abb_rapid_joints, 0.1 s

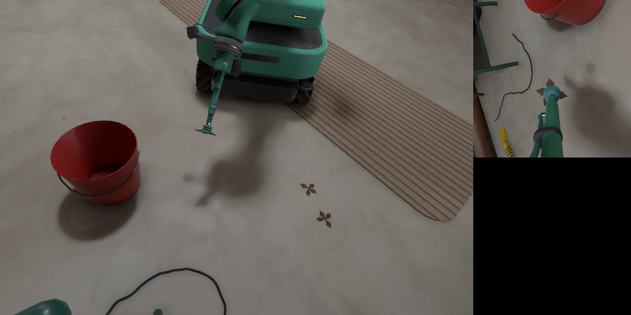R joints 12 24 39 102 6 -28 -106, 663 -130 205, 63 -13 -76, -76 -25 -59, 0. Torso joints 5. Camera 1112 -60 685, -62 3 -78, -9 99 10
MoveAbsJ [12.4,23.9,38.5,101.6,6.3,-28.3,-106.2], vmax, fine, tool0;
g_MoveTo 0.0;
Set_torso [5.3];

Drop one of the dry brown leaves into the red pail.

MoveAbsJ [16.0,23.4,39.9,100.3,8.9,-34.8,-105.1], vmax, fine, tool0;
